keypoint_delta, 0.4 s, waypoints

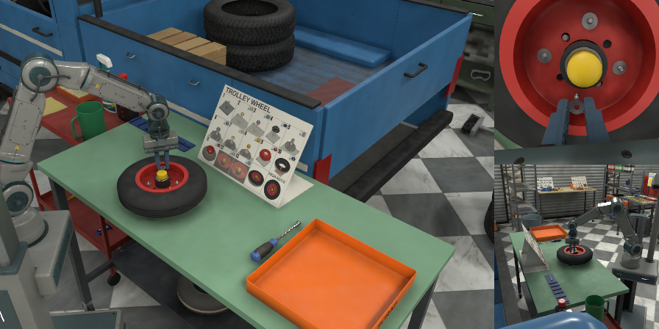R -275 959 1372, 0 100 0, -95 0 -31, 17. Base. Camera 1939, 1 57 82, 100 -1 0

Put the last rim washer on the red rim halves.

R500523501495501499504501502 B500500500
